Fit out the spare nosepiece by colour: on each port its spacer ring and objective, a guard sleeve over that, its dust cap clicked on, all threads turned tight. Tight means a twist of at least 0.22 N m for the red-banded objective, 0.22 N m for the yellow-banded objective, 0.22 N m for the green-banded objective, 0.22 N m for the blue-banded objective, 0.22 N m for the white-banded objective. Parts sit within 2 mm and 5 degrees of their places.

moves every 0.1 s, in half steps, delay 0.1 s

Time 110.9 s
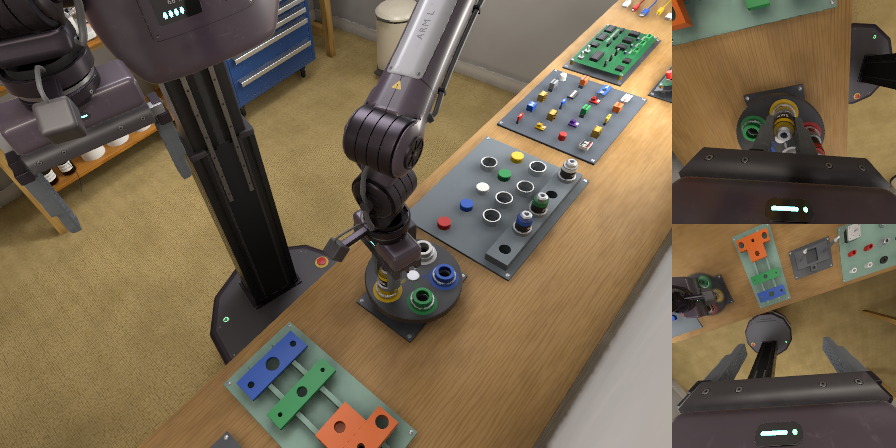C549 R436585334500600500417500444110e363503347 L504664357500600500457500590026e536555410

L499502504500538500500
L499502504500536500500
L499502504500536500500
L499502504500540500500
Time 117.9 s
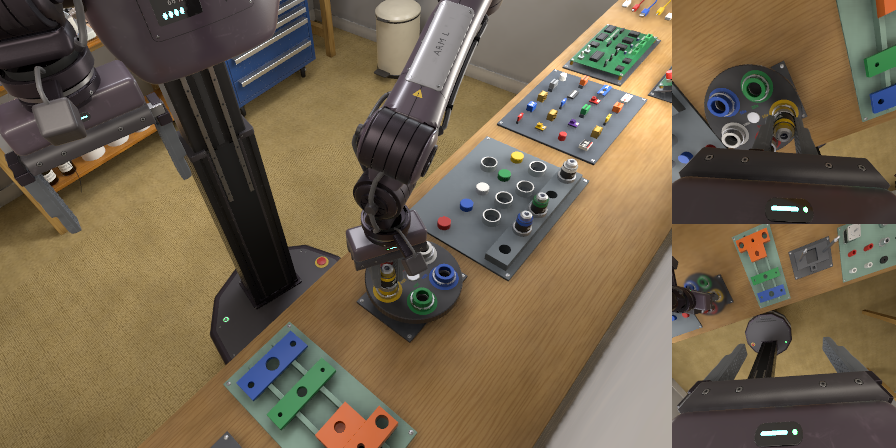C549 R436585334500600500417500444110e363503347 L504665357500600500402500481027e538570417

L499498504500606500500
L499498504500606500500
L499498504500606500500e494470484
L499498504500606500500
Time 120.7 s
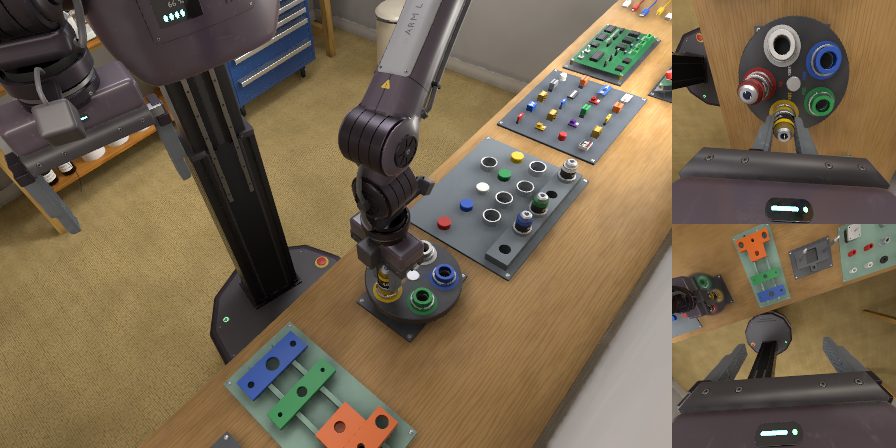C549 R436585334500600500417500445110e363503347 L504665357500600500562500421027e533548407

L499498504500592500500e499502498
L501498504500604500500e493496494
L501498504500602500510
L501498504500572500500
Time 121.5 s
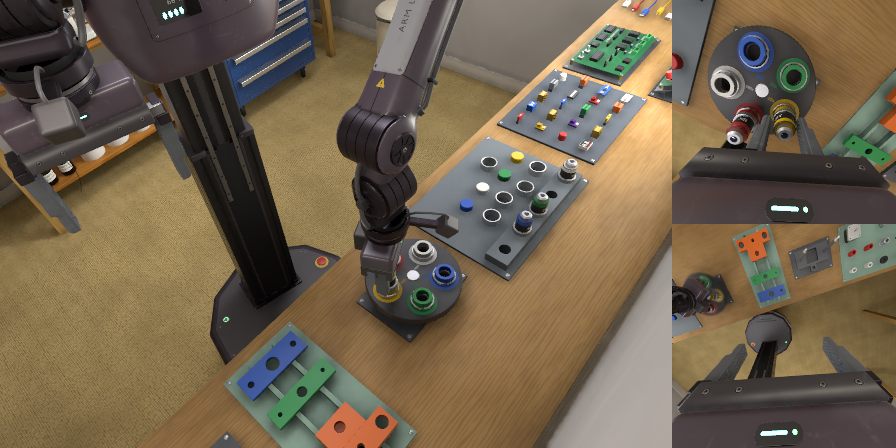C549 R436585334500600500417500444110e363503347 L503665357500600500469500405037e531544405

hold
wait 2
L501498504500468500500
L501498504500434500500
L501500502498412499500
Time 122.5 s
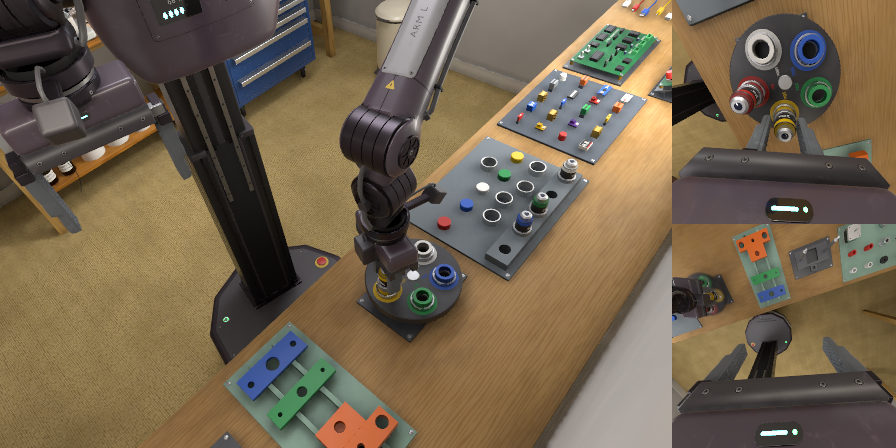C549 R436585334500600500417500444110e363503347 L504665357500600500551500414037e535552409

L499498502500394500500
L499500504500394500500
L501500504500394500500
L501498502498394499500
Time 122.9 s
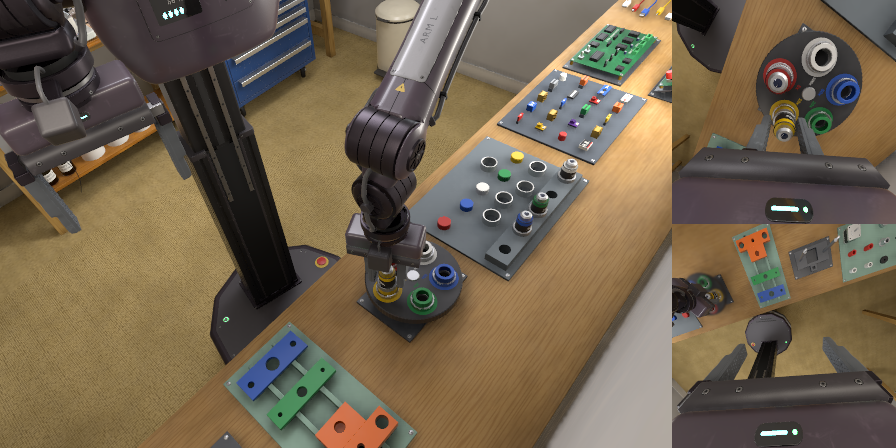C549 R436585334500600500417500444110e363503347 L503665357500600500598500479037e537559412

L501498502498394499500e502522507
L499500502500394500500
L498498501500394500500
L499498502500394500500
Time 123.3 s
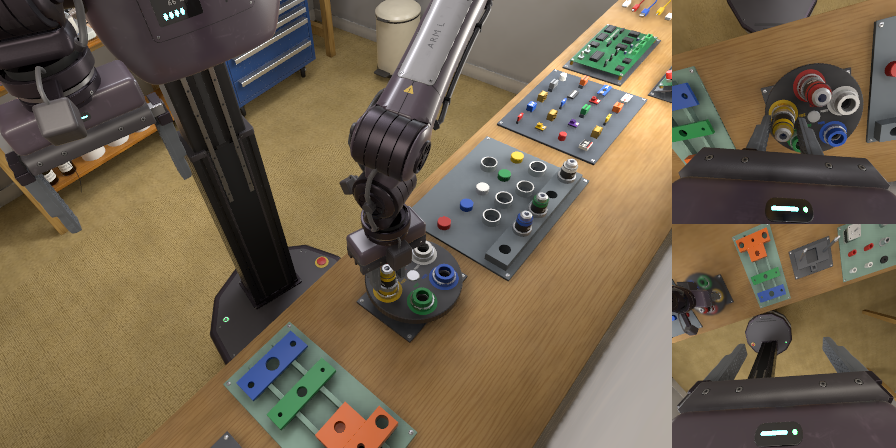C549 R436585334500600500417500444110e363503347 L504665357500600500582500557037e538565415

L499500502500392500500
L501500504500394500500e498510501
L501498504500394500500e497502497
L499496502500392500500e497502497
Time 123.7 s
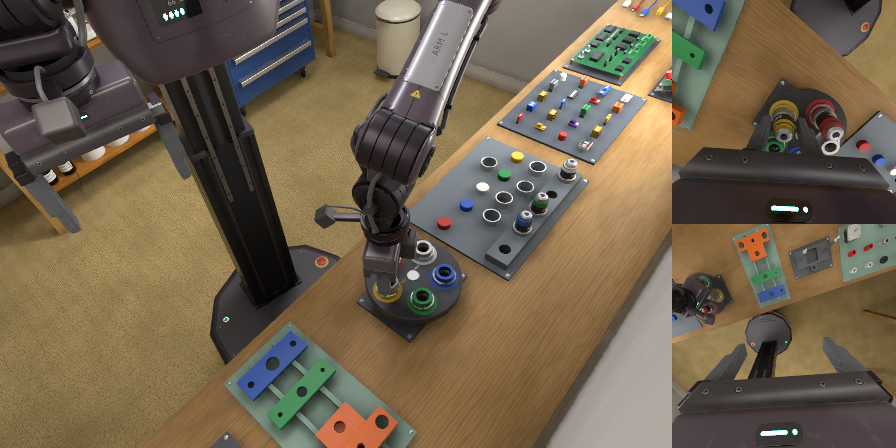C549 R436585334500600500417500444110e363503347 L504665357500600500514500599037e538570416

L499500502500392500500e497502497
L499500502500394500500e496496493
L499498504500394500500e497498495
L499498502500394500500e499498498
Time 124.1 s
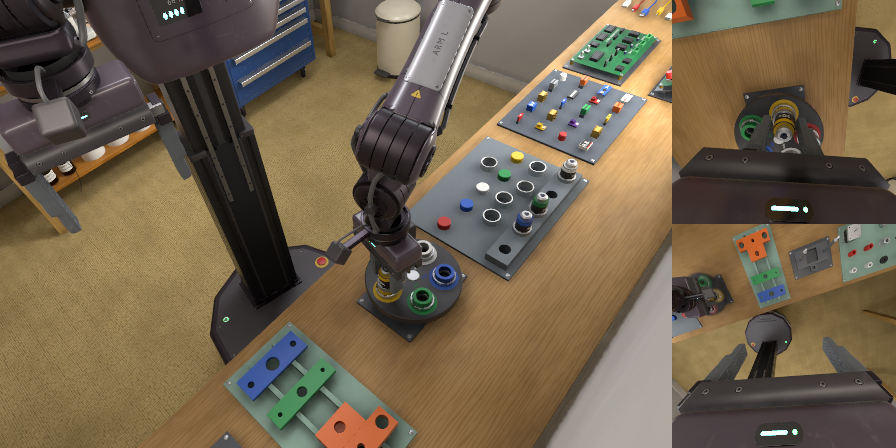C549 R436585334500600500417500444110e363503347 L504665357500600501436499577037e538569416

L499500504500394500500
L499498502500394500500e499498498
L501498502500394500500
L499498502500394500500e497514503
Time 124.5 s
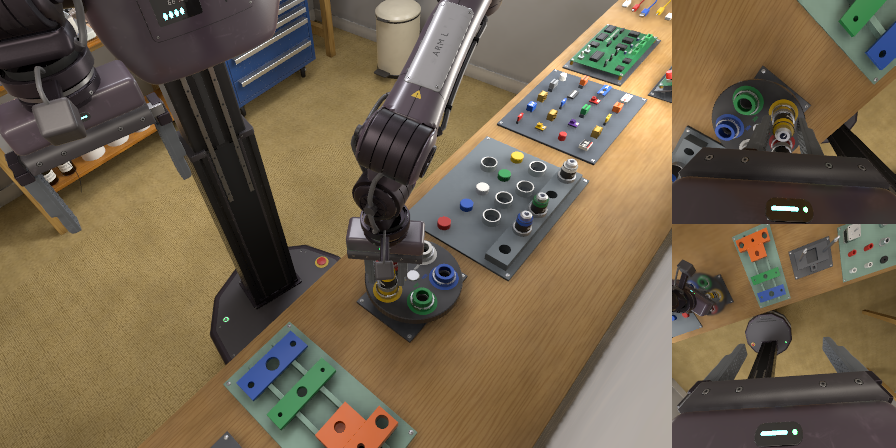C549 R436585334500600500417500444110e363503347 L504665357500600501400500506037e538570416

L499500504500398500463
L501498502500428500500
L501498502500460500500
L499500504500482500500
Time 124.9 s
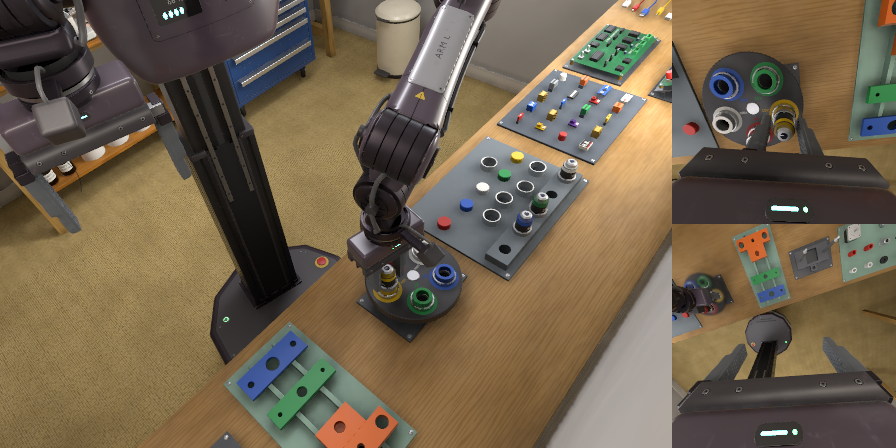C549 R436585334500600500417500444110e363503347 L504665357500600501420500440036e538573418

hold
hold
hold
hold
L499498504498532499500
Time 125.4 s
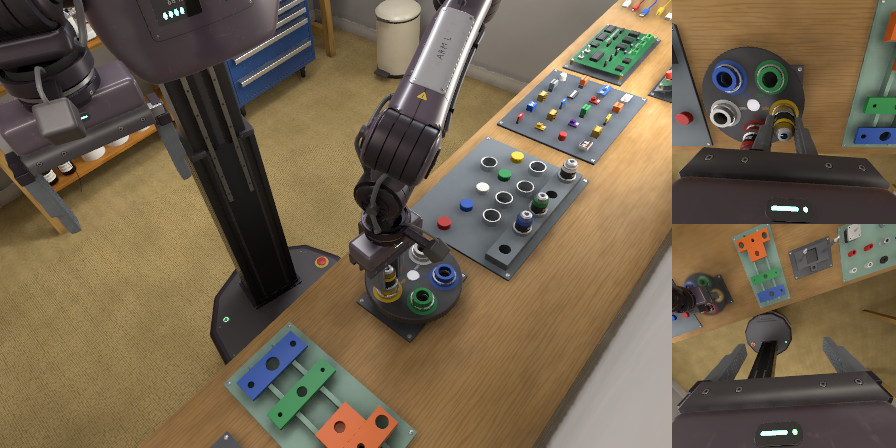C549 R436585334500600500417500444110e363503347 L504665357499600500425500433027e538574418

L499500504498566499500
L499500504500588500500e499476487
L499500504500602500500
L499500504500606500500
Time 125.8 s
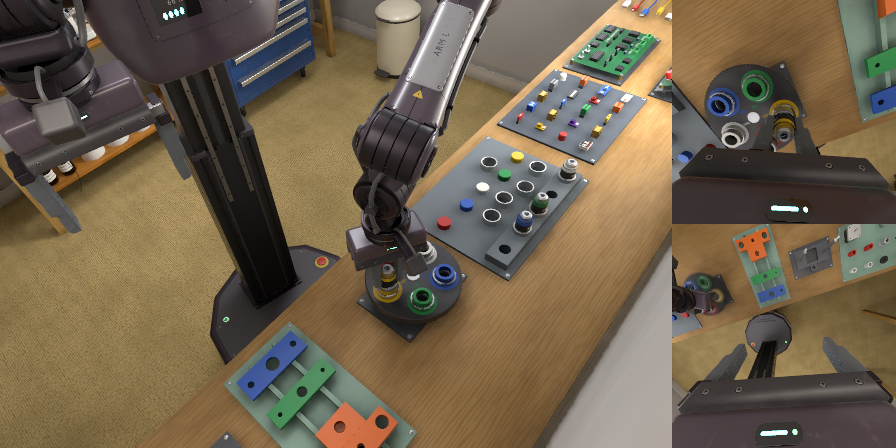C549 R436585334500600500417500444110e363503347 L504665357500600501402500480027e538571417

L499500504500608500500
L499500504500608500500e495474486
L499500504500606500500
L499500504500606500500
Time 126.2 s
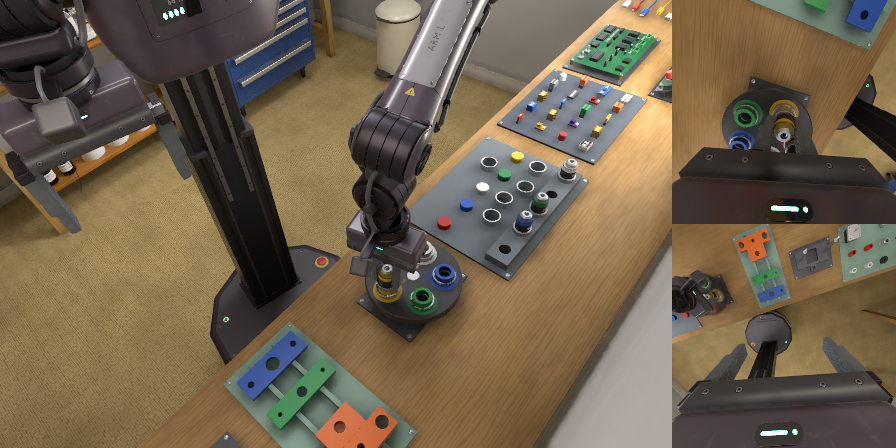C549 R436585334500600500417500444110e363503347 L504665357500600501419500559027e538565415

L499500504500606500500e494470486
L499500504500608500500
L499500504500608500500
L499500504500606500500
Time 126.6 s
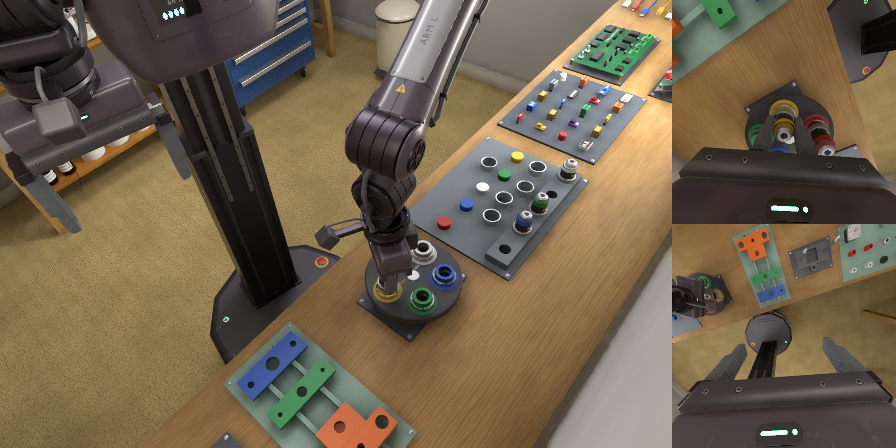C549 R436585334500600500417500444110e363503347 L504665357500600500488500599027e537559412

L499500504500606500500e488470484
L499500504500606500500
L499500504500608500500
L499500504500608500500e482470483
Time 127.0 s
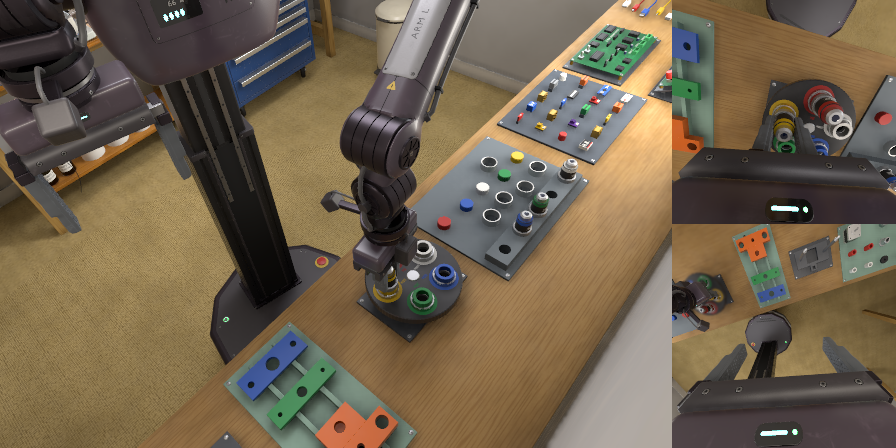C549 R436585334500600500417500445110e363503347 L504665357500600500565500576027e535552409

L499500504500606500500e489482489
L499500504500606500500e493496494
L499500504500608500500e499500498
L499500504500608500500e497504497
